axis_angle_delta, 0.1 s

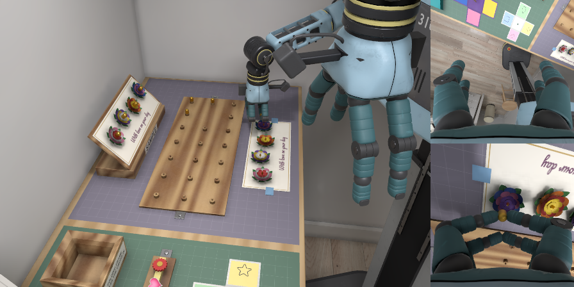R 229 -420 23, 0 -1 -100, 15 99 -1, 8, tips 19 -12 109, 19 13 109, -19 6 108, -19 -6 108. L 329 220 440, 0 0 -100, 0 -100 0, 112, tips 19 66 131, 19 -66 131, -19 -66 131, -19 66 131. Base. Camera 534 523 715, -15 -77 -62, -98 20 -2

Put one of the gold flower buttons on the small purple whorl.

right position: -0.4 1.0 -0.3; rotation: 0.95 0.32 -0.03 0.4; gripper: 0.0; thumb: 0.0 0.3 -0.2; index: 0.0 -0.4 -0.2; middle: 0.0 -0.2 -0.1; ring: 0.0 0.2 -0.1
left position: 0.0 0.0 0.0; rotation: 0.11 -0.99 -0.03 0.1
base: 0.0 0.0 0.0
